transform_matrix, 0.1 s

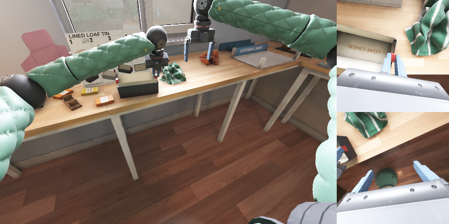R 757 -339 189, 0 0 -100, 0 -100 0, 109. L 834 -141 92, 38 0 -93, 0 -100 0, 11. Base. Camera 144 -26 410, 74 -20 -64, -26 -97 0
right matrix: 1.000 -0.004 -0.004 0.757 -0.004 -1.000 0.004 -0.339 -0.004 -0.004 -1.000 0.189; gripper: 0.109
left matrix: 0.927 0.003 0.376 0.834 0.004 -1.000 -0.003 -0.141 0.376 0.004 -0.927 0.092; gripper: 0.011
base: 0.000 0.000 0.000

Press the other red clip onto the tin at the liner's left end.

right matrix: 1.000 -0.004 -0.002 0.757 -0.004 -1.000 0.004 -0.339 -0.002 -0.004 -1.000 0.189
left matrix: 0.929 0.002 0.369 0.835 0.000 -1.000 0.003 -0.141 0.369 -0.003 -0.929 0.097; gripper: 0.000
base: 0.000 0.000 0.001
